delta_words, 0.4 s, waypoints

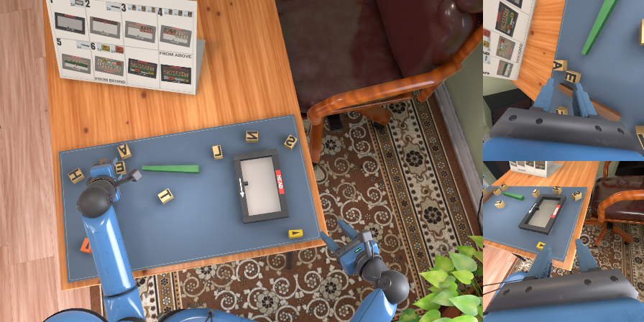R 243 1359 264, -46 57 68, 83 0 56, 46. L -341 1373 437, -3 79 61, 18 61 -77, 38. Base. Camera 2211, 0 95 32, 100 0 0

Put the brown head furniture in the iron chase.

R near 1 cw 1 L left 12 up 2 near 6 tipaway 9 ccw 23 tipright 18 B499500500
